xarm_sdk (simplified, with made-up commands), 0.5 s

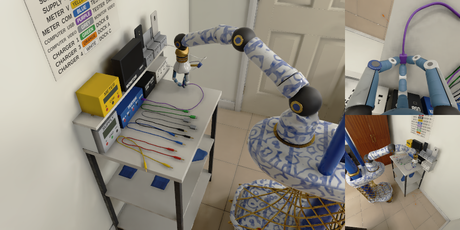R 637 -230 857, 0 -1 -100, 14 99 -1, 14, tips 0 -14 146, 15 9 146, -11 7 146. Base. Camera 180 912 1749, 31 -67 -67, -92 -38 -4
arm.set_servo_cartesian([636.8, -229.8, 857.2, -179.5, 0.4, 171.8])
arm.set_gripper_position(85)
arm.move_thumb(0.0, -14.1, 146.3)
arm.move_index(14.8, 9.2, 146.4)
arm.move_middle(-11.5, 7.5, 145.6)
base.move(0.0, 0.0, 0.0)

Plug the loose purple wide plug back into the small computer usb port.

arm.set_servo_cartesian([601.3, -268.9, 870.7, -179.8, 0.2, 137.2])
arm.set_gripper_position(2)
arm.move_thumb(0.0, -8.3, 143.6)
arm.move_index(8.8, 2.2, 143.4)
arm.move_middle(-8.6, 5.3, 144.3)
